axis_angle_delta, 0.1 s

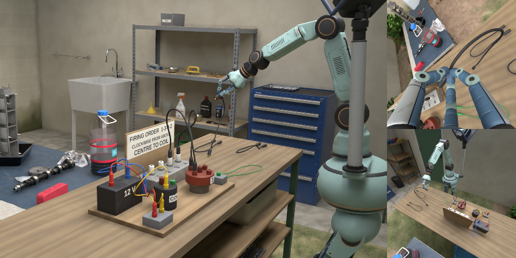R 607 -20 1181, 72 4 -69, -65 -31 -70, 0, tips 0 -14 148, 5 2 148, -5 1 149. Base. Camera -277 1820 1491, 48 -85 -24, -87 -50 3

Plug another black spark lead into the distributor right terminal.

position: -0.3 0.6 5.2; rotation: -0.47 -0.88 0.10 10.1; gripper: 5.6; thumb: 0.0 3.6 -2.7; index: -4.3 -2.4 -4.9; middle: 4.3 -2.4 -5.0
base: 0.0 0.0 0.0
